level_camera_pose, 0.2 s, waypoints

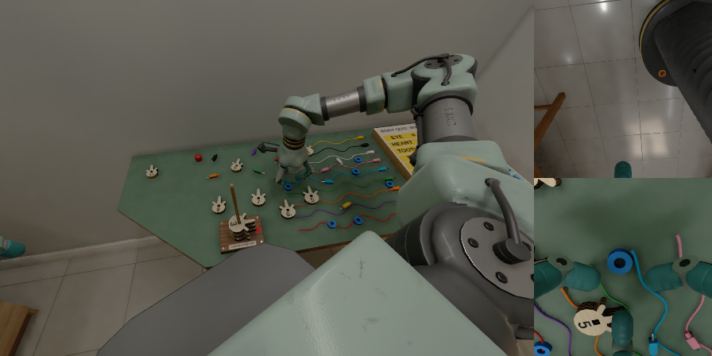R 74 547 454, 0 100 0, 65 0 76, 38, tips 0 -27 133, 24 13 132, -24 13 132. L -381 259 55, 0 100 0, 83 0 56, 142, tips 0 82 147, 71 -41 147, -71 -41 147. Base. Head -34 50. Camera 599, 0 77 64, 100 0 0
R518637363500600500565500576038t500500500i500500500m500500500 L405565264500600500583500556142t500500500i500500500m500500500 B500500500 E500500

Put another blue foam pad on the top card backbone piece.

R518641363500600500565500576038t500500499
